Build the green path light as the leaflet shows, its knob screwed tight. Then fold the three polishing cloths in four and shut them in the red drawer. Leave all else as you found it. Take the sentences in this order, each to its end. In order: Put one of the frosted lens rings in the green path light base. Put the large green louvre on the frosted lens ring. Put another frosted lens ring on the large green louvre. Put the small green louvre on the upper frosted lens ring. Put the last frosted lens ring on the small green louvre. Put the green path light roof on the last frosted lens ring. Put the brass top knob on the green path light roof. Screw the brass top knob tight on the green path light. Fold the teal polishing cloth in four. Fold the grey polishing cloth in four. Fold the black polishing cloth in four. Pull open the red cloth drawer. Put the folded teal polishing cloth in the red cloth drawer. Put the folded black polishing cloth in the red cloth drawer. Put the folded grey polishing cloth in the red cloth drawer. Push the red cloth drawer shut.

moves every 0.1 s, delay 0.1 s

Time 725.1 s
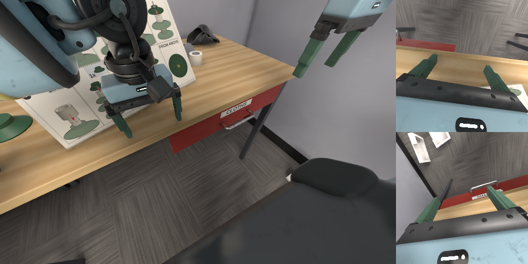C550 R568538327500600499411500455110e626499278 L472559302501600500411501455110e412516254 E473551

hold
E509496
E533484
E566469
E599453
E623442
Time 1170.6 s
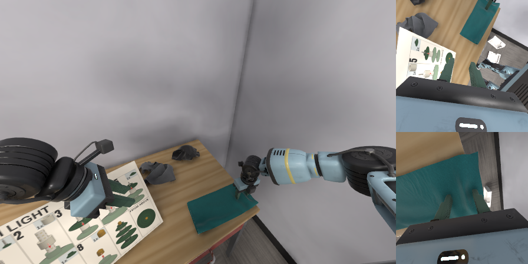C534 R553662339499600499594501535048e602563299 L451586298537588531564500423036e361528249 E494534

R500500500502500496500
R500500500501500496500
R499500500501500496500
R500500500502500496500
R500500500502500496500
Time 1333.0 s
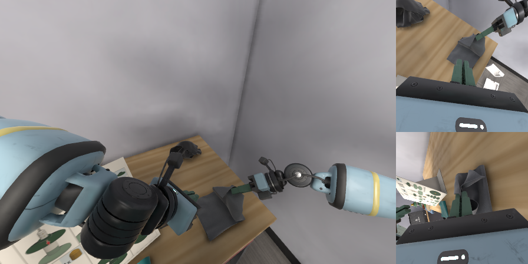C534 R530617317419558510557576531002e631563263 L496588298542574552576502435004e405510276 E494534

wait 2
L509511504499502500495e509505507
L518522507499505500500e517513514
L521527508499507501500
L521526508499508501500
L520526508499508500500
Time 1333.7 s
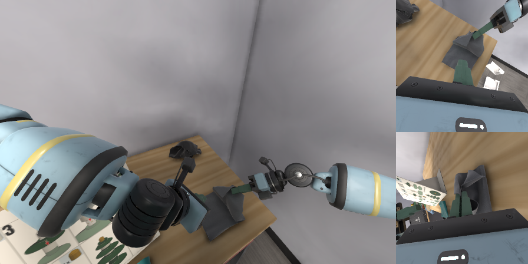C534 R530616317419558510557576531002e631563262 L504598301546575547570501428000e413517282 E494534

L520526508499507500500e518519512
L520526508499507500500e519518511
L521526507499507500500e518520509
L520525508499507500500e517520509
L518526507499506500500e518518507
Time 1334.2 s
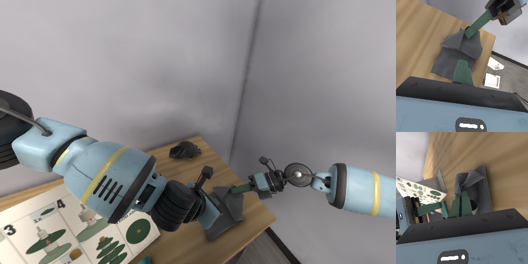C534 R530617317419558510557576531002e631563262 L516613305552577538559500419000e423527288 E494534

L513517506500504500500e514511504
L509510506
L505512504
L505506505
L505507504
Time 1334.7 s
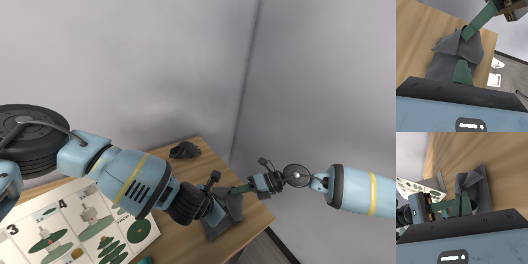C534 R530618318419557510557576531002e630564263 L521621309553577536556500417000e428534290 E494534

L505508505
L505508506
L504507505
L502503506
L500499508
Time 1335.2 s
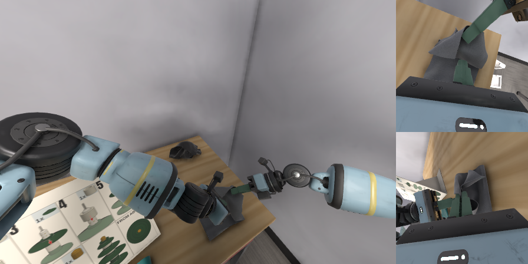C534 R530618318419558510557576531002e630564263 L523625312553577536556500417000e431538291 E494534

L499497509e496502501
L499496508e494504501
L498497508e497500500
L499494510e500494499
L499498508e501494499
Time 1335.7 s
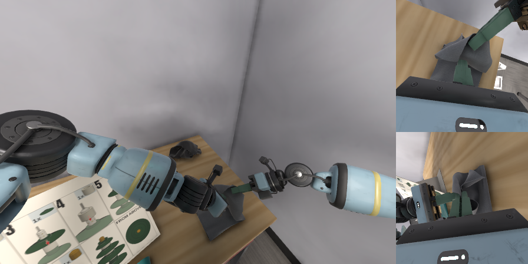C534 R530616317419558510557576531002e631563263 L522622316553577536556500417000e429536290 E494534

L499498508
L499496508
L499497507
L499495507
L499495507
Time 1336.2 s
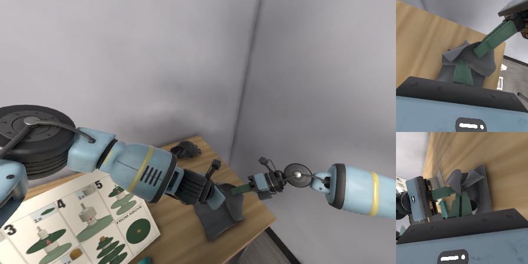C534 R530617317419558510557576531002e631563263 L522620320553577536556500417000e430533290 E494534

L499495507
L499495507
L499495507
L499496507
L500496508
